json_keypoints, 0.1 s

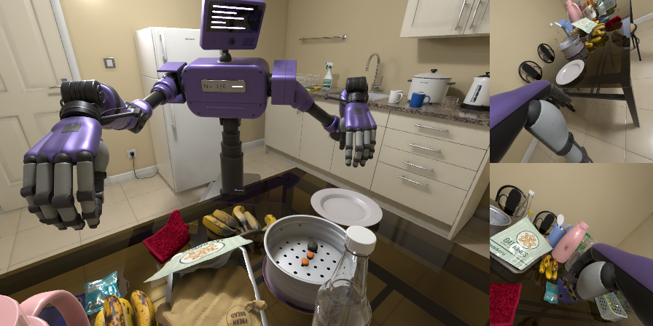R 1173 -72 926, 28 13 -95, 86 41 31, 0, tips 35 101 203, 36 123 219, 7 123 219, -22 124 213, -48 127 191. L 434 673 826, 0 1 -100, -100 0 0, 168, tips 26 18 216, 37 -182 218, 7 -183 219, -22 -184 213, -49 -181 180. Camera 1572 362 1272, -89 -15 -42, -17 99 0
{"right": {"points": [1139.4, -88.2, 1040.3, 1164.0, -76.5, 923.0, 1181.2, -68.3, 929.1], "thumb": [35.4, 100.9, 203.5], "index": [36.5, 122.7, 219.3], "middle": [6.9, 122.8, 219.2], "ring": [-21.9, 123.6, 212.6], "little": [-48.4, 127.1, 191.3]}, "left": {"points": [434.2, 672.1, 945.8, 339.7, 672.4, 826.2, 527.7, 673.1, 825.4], "thumb": [26.3, 18.5, 216.2], "index": [36.9, -182.4, 218.3], "middle": [7.0, -183.0, 219.2], "ring": [-21.9, -184.0, 212.7], "little": [-49.1, -180.8, 180.0]}}

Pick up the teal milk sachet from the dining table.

{"right": {"points": [1139.7, -87.8, 1018.8, 1163.9, -76.1, 901.4, 1181.3, -67.9, 907.5], "thumb": [34.9, 101.0, 202.7], "index": [36.5, 123.0, 219.3], "ring": [-21.8, 124.4, 212.6], "little": [-48.4, 126.9, 191.3]}, "left": {"points": [434.6, 672.3, 923.8, 339.8, 672.5, 804.4, 527.8, 673.1, 803.2]}}
